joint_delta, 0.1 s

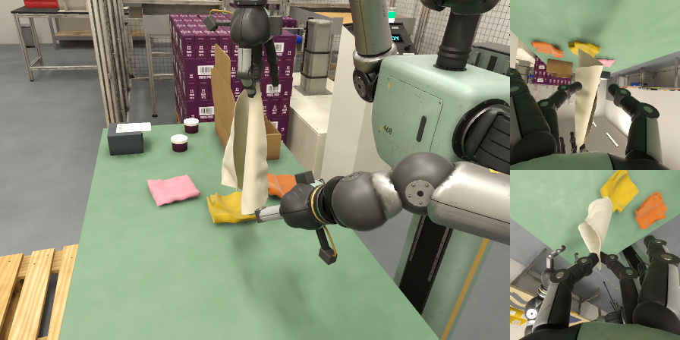R joints 158 -7 -142 75 -40 83 -56, 513 8 380, -5 3 -100, -59 -81 0, 0, tips 0 -3 144, 23 78 145, 0 9 149, -23 78 145. L joints 105 75 -97 121 -40 30 -11, 498 155 196, 19 -81 -56, 97 24 -1, 40, tips 0 30 145, 23 -103 129, 0 -28 146, -23 -103 129. Torso joints 654. Base. Camera 708 689 587, -26 -84 -48, -96 27 4

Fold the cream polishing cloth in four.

R496499505493478499532500t500525484i500500500m500455466r500500500 L496524508548511438548501t500500500i500500500m500499500r500500500 B500500500
